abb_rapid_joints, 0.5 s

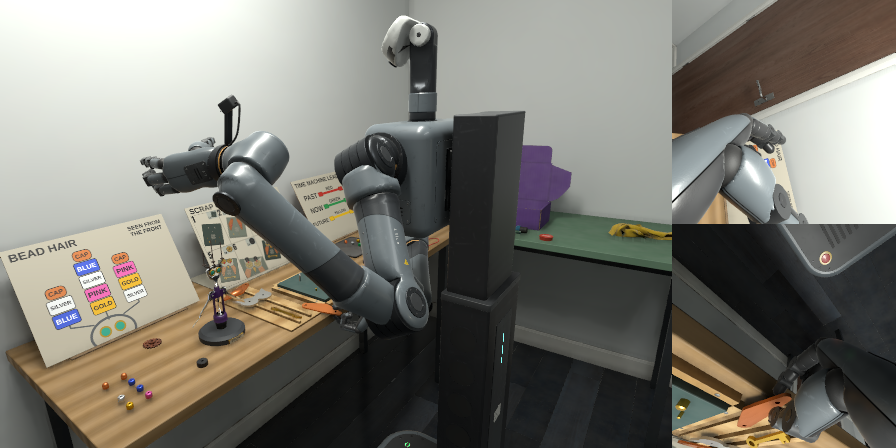R joints 28 17 -117 101 -37 -85 -58, 257 93 810, 96 27 -2, -7 20 -98, 4, tips 17 32 123, 25 62 125, 6 44 75, -13 40 66. L joints -30 20 83 131 -81 67 -102, 283 492 1298, 88 -46 9, -47 -82 33, 96, tips 17 13 122, 29 -106 123, 6 -107 125, -18 -107 121. Torso joints 710. Base. Camera -427 908 1378, 61 -74 -28, -78 -63 -4
T_ROB_R: MoveAbsJ [28.0,16.9,-116.9,101.5,-36.6,-84.7,-58.0], vmax, fine, tool0;
T_ROB_R: g_MoveTo 3.7;
T_ROB_R: Set_thumb [17.2,32.5,123.4];
T_ROB_R: Set_index [24.8,61.5,124.7];
T_ROB_R: Set_middle [5.6,43.8,74.6];
T_ROB_R: Set_ring [-13.1,40.4,66.4];
T_ROB_L: MoveAbsJ [-30.3,19.9,83.4,130.8,-81.4,67.1,-101.8], vmax, fine, tool0;
T_ROB_L: g_MoveTo 96.0;
T_ROB_L: Set_thumb [16.8,12.6,122.0];
T_ROB_L: Set_index [29.1,-105.9,123.5];
T_ROB_L: Set_middle [5.6,-106.9,124.6];
T_ROB_L: Set_ring [-18.0,-107.0,121.0];
Set_torso [710.0];
Set_base [0.0,0.0,0.0];

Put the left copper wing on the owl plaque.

T_ROB_R: g_MoveTo 0.0;
T_ROB_R: Set_thumb [17.1,39.5,123.5];
T_ROB_R: Set_index [24.5,54.1,124.8];
T_ROB_R: Set_middle [5.6,43.7,74.0];
T_ROB_R: Set_ring [-13.2,40.4,65.8];
Set_base [-0.1,0.0,0.0];
